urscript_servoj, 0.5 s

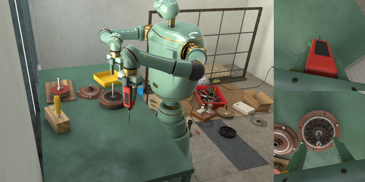R joints 95 19 -80 104 134 -124 107, 422 -34 195, -2 1 -100, -35 94 1, 59. L joints 106 52 -85 89 140 -126 106, 520 320 244, 0 0 -100, -40 92 0, 42. Torso joints 330. Base. Camera 1025 1251 842, -44 -76 -47, -87 49 4
servoj([1.6616, 0.3301, -1.3915, 1.8146, 2.3453, -2.1583, 1.8742]) # right
rq_move(119) # right
servoj([1.8458, 0.9095, -1.4915, 1.5593, 2.4349, -2.2014, 1.8532]) # left
rq_move(158) # left
set_torso([0.330])
set_base([0.000, 0.000, 0.0000])

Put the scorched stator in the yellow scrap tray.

servoj([1.6086, 0.3263, -1.3952, 1.7816, 2.2783, -2.1449, 1.8366]) # right
rq_move(126) # right
servoj([1.8477, 0.9088, -1.4915, 1.5587, 2.4369, -2.2030, 1.8544]) # left
rq_move(182) # left
set_base([0.000, 0.000, 0.0005])
